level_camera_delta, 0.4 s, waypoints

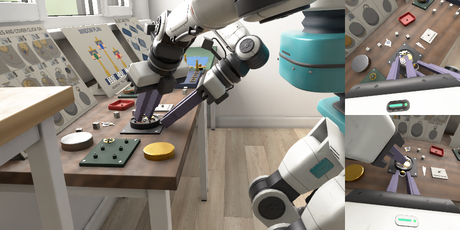R -26 253 749, -78 62 13, 16 0 99, 24. L -86 233 743, -34 79 51, 81 -2 59, 18. Base. Camera 272, -2 31 95, 100 6 0

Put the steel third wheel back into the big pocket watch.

R500500500500500500490 L500502500500500500515 B500500500
